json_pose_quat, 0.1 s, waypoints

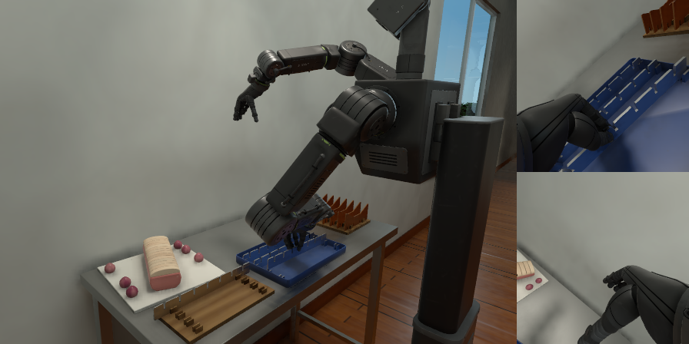R 565 69 484, 0 0 -100, 100 0 0, 81, tips 13 -10 103, 18 89 104, 3 90 105, -11 90 102, -24 88 86. L 365 13 55, 0 -8 -100, -99 12 -1, 0, tips 12 -31 105, 18 -43 106, 3 -44 104, -11 -40 102, -23 -41 92. Base. Camera -287 907 572, 67 -71 -23, -73 -69 2
{"right": {"position": [0.565, 0.069, 0.484], "rotation": [0.000, -0.707, -0.707, 0.001], "gripper": 0.081, "thumb": [0.013, -0.010, 0.103], "index": [0.018, 0.089, 0.104], "middle": [0.003, 0.090, 0.105], "ring": [-0.011, 0.090, 0.102], "little": [-0.024, 0.088, 0.086]}, "left": {"position": [0.365, 0.013, 0.055], "rotation": [0.028, 0.664, -0.747, 0.029], "gripper": 0.000, "thumb": [0.012, -0.031, 0.105], "index": [0.018, -0.043, 0.106], "middle": [0.003, -0.044, 0.104], "ring": [-0.011, -0.040, 0.102], "little": [-0.023, -0.041, 0.092]}, "base": [0.000, 0.000, 0.000]}

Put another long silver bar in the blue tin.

{"right": {"position": [0.565, 0.069, 0.483]}, "left": {"position": [0.365, 0.014, 0.050], "rotation": [0.038, 0.663, -0.746, 0.042], "thumb": [0.014, -0.044, 0.100], "index": [0.018, -0.040, 0.104], "middle": [0.003, -0.043, 0.104], "ring": [-0.010, -0.038, 0.102], "little": [-0.024, -0.041, 0.092]}}
